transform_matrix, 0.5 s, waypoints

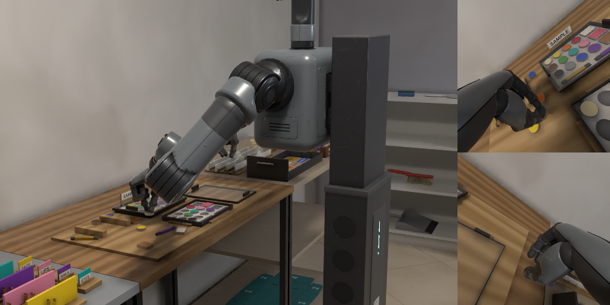R 511 -386 131, 1 -1 -100, 100 -9 1, 16, tips 17 30 124, 25 63 124, 6 63 124, -13 40 67. L 489 117 70, 1 0 -100, -100 -5 -1, 0, tips 15 -35 124, 24 -57 125, 6 -45 64, -13 -42 57. Base. Camera -609 1496 611, 50 -84 -21, -86 -51 -1
right matrix: 0.093 0.996 0.008 0.511 0.996 -0.093 -0.006 -0.386 -0.005 0.008 -1.000 0.131; gripper: 0.016; thumb: 0.017 0.030 0.124; index: 0.025 0.063 0.124; middle: 0.006 0.063 0.124; ring: -0.013 0.040 0.067
left matrix: 0.048 -0.999 0.006 0.489 -0.999 -0.048 -0.004 0.117 0.005 -0.006 -1.000 0.070; gripper: 0.000; thumb: 0.015 -0.035 0.124; index: 0.024 -0.057 0.125; middle: 0.006 -0.045 0.064; ring: -0.013 -0.042 0.057
base: 0.000 0.000 0.000

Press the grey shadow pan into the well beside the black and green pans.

right matrix: 0.095 0.995 0.010 0.511 0.995 -0.095 -0.008 -0.387 -0.007 0.010 -1.000 0.131; thumb: 0.017 0.031 0.124; index: 0.024 0.063 0.124; ring: -0.013 0.040 0.066
left matrix: 0.050 -0.999 0.004 0.412 -0.999 -0.050 0.002 0.022 -0.001 -0.004 -1.000 0.069; gripper: 0.001; thumb: 0.018 -0.047 0.120; index: 0.023 -0.045 0.120; middle: 0.006 -0.045 0.063
